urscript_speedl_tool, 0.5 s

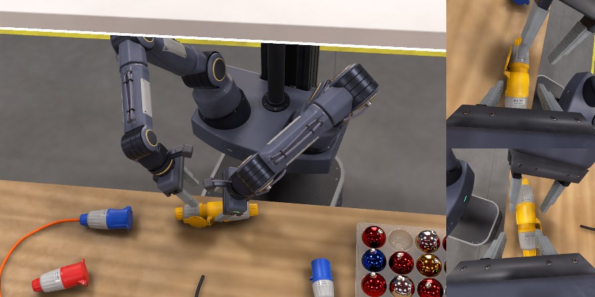R -163 1477 979, 50 86 -8, 1 -10 -99, 58. L -94 1495 953, -42 88 20, -1 -23 97, 68. Base. Camera 1564, -5 80 60, 100 6 0

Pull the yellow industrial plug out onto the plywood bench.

speedl(in_tool([-0.009, -0.003, 0.020, 0.00, 0.00, 0.00]), a=5) # right
rq_move(121) # right
speedl(in_tool([-0.014, -0.008, 0.036, 0.00, 0.00, 0.00]), a=5) # left
rq_move(97) # left
set_base([0.000, 0.000, 0.000])
